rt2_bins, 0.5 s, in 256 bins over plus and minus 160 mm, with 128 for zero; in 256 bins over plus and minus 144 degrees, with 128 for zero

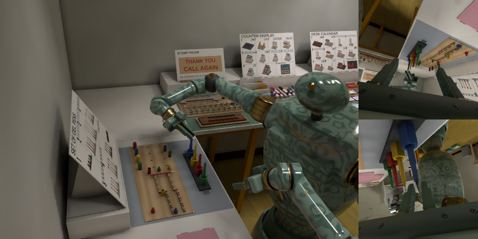R 352 -408 130, -39 82 -43, -90 -44 0, 15. L 385 -7 197, -2 -71 -71, 100 -2 0, 80. Base. Camera 990 510 901, -45 -72 -53, -87 50 5

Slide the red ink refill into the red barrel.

0 131 129 154 126 130 127 221 128 128 128 128 128 128 70 128 128 128
